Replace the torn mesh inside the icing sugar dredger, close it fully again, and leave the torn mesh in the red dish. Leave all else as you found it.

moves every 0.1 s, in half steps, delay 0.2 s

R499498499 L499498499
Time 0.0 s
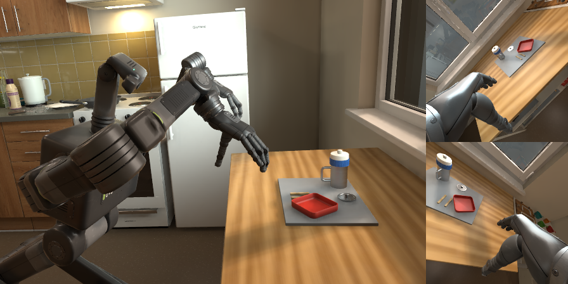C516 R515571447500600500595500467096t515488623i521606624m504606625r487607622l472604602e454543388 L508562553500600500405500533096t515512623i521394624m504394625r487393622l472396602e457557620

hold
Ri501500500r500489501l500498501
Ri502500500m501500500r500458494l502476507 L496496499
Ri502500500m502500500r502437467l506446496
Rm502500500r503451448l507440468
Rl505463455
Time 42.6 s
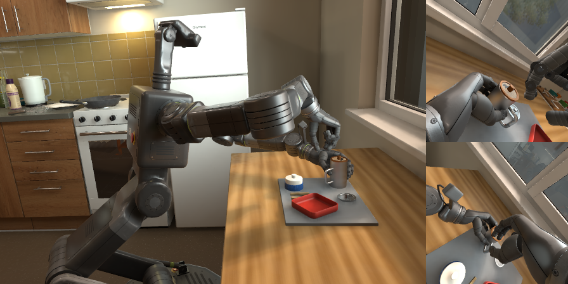C516 R592584509499600500598501522024t515527624i524566625m506566625r490540566l478539559e531536432 L600606508498530405400500502044t516484624i521426625m505425625r488425621l472430610e510588596

R538518497499518499500
R520524499499512499500
R507524501
R500522500501502499500
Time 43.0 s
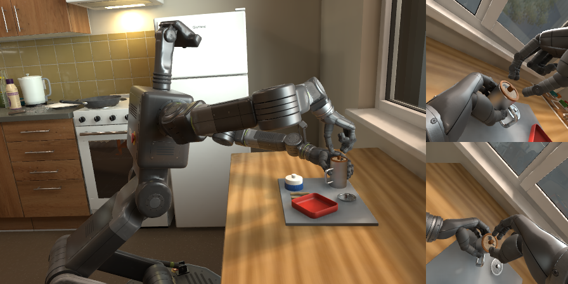C516 R600588508500600500599500511024t515527624i524567625m506566625r490540566l478539559e535535437 L601606508498531405400500502044t516484624i521426625m505425625r488425621l472430610e510588596

R497518500
hold
hold
hold
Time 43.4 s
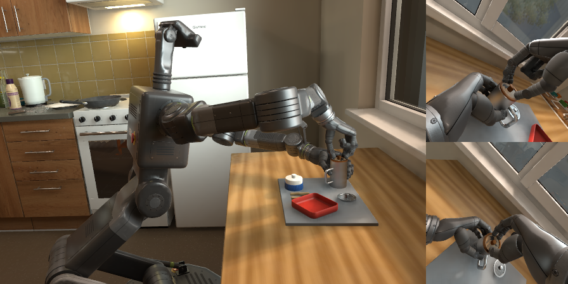C516 R600591508500600501599500510024t515527624i524567625m506566625r490540566l478539559e536536436 L600606508498531405400500502044t515484624i521426625m505425625r488425621l472430610e510588596

Rt500503500i500498500m500497500
Rt500505500i500496500m500495500
Rt500505500i500496500m500495500
Rt500506500i500496500m500495500
Rt500505500i500496500m500495500
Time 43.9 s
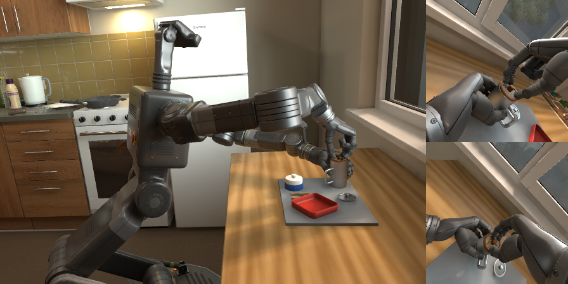C516 R600592508500600500599500510016t515531625i524563625m506561625r490540566l478539559e536536436 L600606508498531405400500502044t516484624i521426625m505425625r488425621l472430610e510588596

Rt500505500i500496500m500495500 Lt503453483i499528491m500517494r499507499
Rt500506500i500496500m500495500
Rt500506500i500495500m500495500
Rt500502499i500495500m500499499
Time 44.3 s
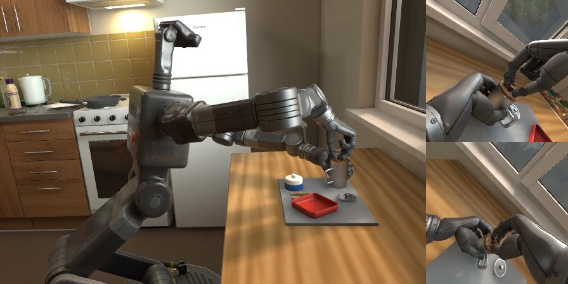C516 R600592508500600501599500510007t515536625i524559625m506556626r490540566l478539559e536537436 L600606508498531405400500502044t516484624i521426625m504425625r487425621l472430610e510588596

Rt500503499i500498500m500498499
Rt501508498i499499499m500497498
Rt501512496i499497498m500495498r500501498l501500498
Rm500495498r500500497
R500494500t501511496i499495498r500500497l501500497
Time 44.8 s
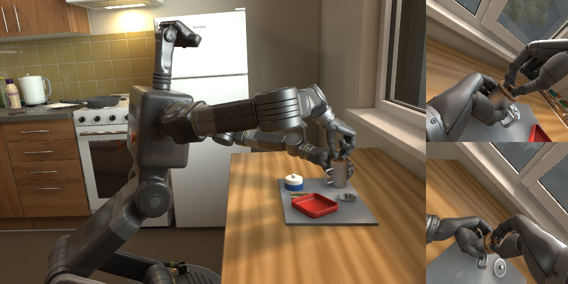C516 R600592508500600501599500511003t515538625i524557625m506555625r490540565l478539559e536537436 L601606508498531405400501502044t516484624i521426625m504425625r487425621l472430610e510588596

R500488500m500495498r500500497
R497476500500504500500r500500497l501500498
R491470495500506500500t501511497i498494498r500500497l500500498
R478474480499510499500
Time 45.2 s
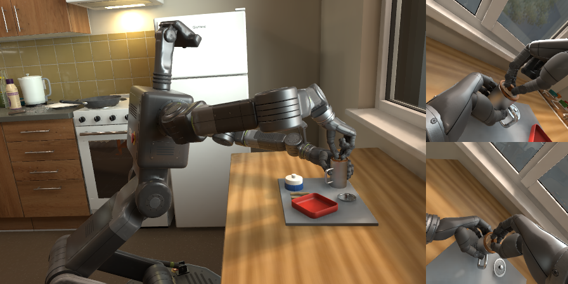C516 R600590508500600501600500510002t515538624i524557625m506554625r490540561l479539556e536536436 L601606508498531405400500502044t516484624i521426625m504425625r487425621l472430610e510588596

R465482462499514499500r500501497l500500498
R449496441500520500500m500494497l500501498
R437510430500526500500t500511496r500501498l500501498
R430524423500528500500t500512496i499493498l500501498
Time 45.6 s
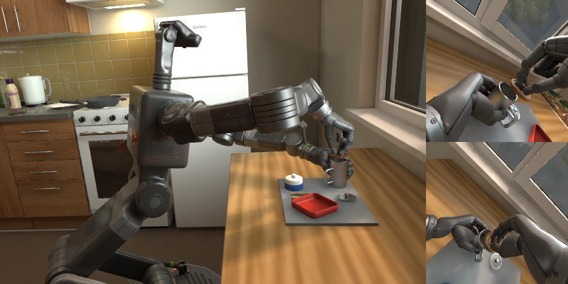C516 R595586502500600500600500502002t515538625i524558625m506554625r490540558l479540554e530538430 L601606508498531405400501502044t516484624i521426625m504425625r487425621l472430610e510588596

R428532422499528501500
R431540422499530501500r500501499l500501499
R432548426499530501500
R440556433499528501500
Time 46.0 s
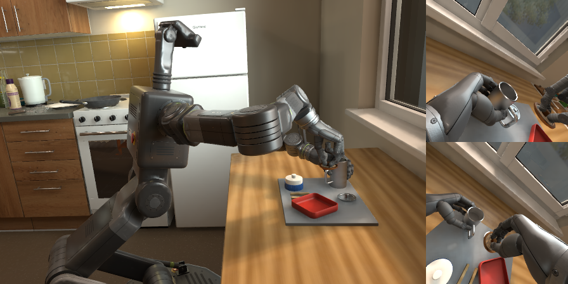C516 R581592486501600500598500482002t516538625i524557626m507554625r490541557l478541551e516548419 L600606508498531405400501502044t516484624i521426625m504425625r487425621l472430610e510588596

R449560444499526501500r499502499
R466560466500518500500
R482556484500512500500
R494544495499506501500
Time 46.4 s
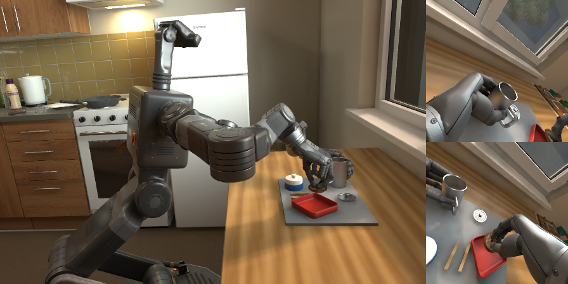C516 R569605472500600500592500462002t516538625i524557626m507554625r490543556l478542551e504555414 L600606508498531405400501502044t516484624i521426625m504425625r487425621l472430610e510588596

R497528500
R499514501
hold
hold
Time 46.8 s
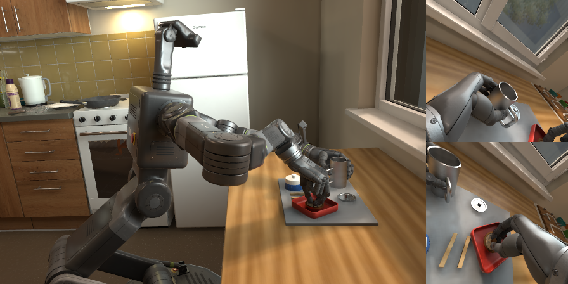C516 R568613471500600500591500459002t516538625i524557626m507554625r490543556l478542551e505555414 L600606508498531405400500502044t516484624i521426625m504425625r487425621l472430610e510588596

R499498501t500509497i499495498m499496498
Rt500503499i500498499m500499499
R499496501t500499500i500501500m500501500
R499494501t500499500i500501500m500501500
R499492501t500498500i499502500m500502500
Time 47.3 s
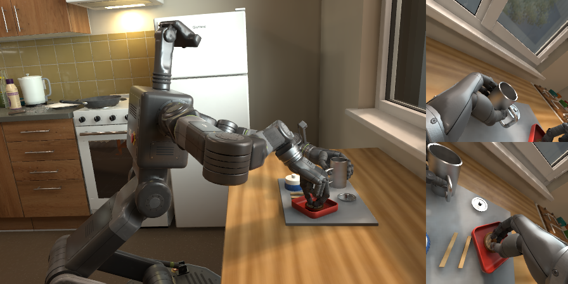C516 R568612471500600500591500459004t516537625i525558625m507555625r490543556l478542551e505555414 L600606508498531405400500502044t516484624i521426625m504425625r487425621l472430610e510588596

R499488501t500498500i500502500m500503500
R501476501501496499500t500494500i500506500m500507500r500499501l500499501
R506466503501490499500t500493500i500506500m500508500r500499502l500500503
R520462511500482500500t500495500i499503500r500498506l500499503
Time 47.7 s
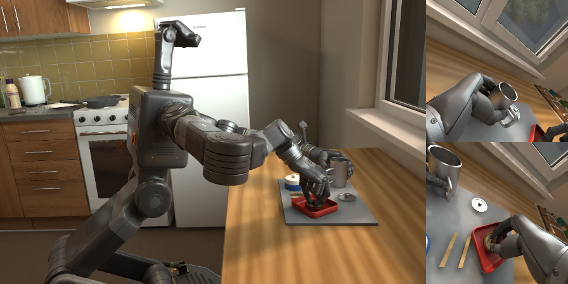C516 R568611472500600500591500460009t515535625i524560626m507558625r490543556l478542551e504555414 L600606508498531405400500502044t516484624i521426625m504425625r487425621l472430610e510588596

R539464517500476500500r500499504l501498506
R560470526500470500500r500499506 Lt502453483r501507499
R572480532500466500500r500499505l500500503
R578492534500464500500r500499503l501500502
